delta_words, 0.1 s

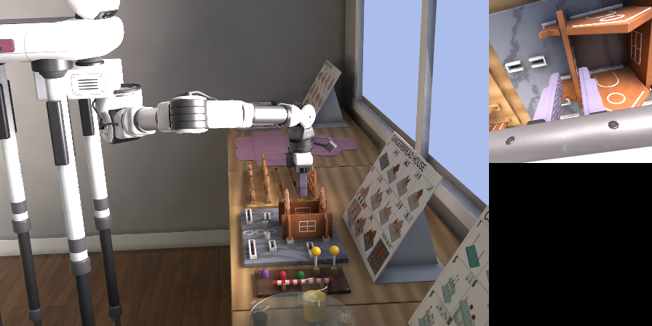R 144 611 1666, 1 100 -1, 4 -1 -100, 22. Base. Camera 1529, -1 30 95, 100 4 0

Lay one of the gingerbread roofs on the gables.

R right 3 up 24 away 20 ccw 7 open 3 B500500500
